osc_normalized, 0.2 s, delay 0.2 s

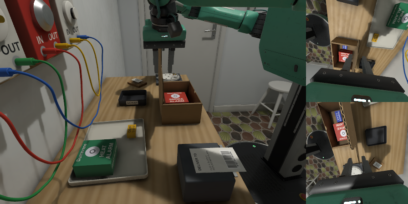R 676 -145 1082, 1 9 -100, 99 -16 0, 30. L 724 148 1081, -2 -20 -98, 99 -15 1, 30. Base. Camera 838 644 1245, -14 -86 -48, -98 18 -3

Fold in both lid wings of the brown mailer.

[0.004, 0.003, -0.058, 0.000, 0.000, 0.000, 0.45, -0.005, -0.009, -0.052, 0.000, 0.000, 0.000, 0.45, 0.000, 0.000, 0.000]
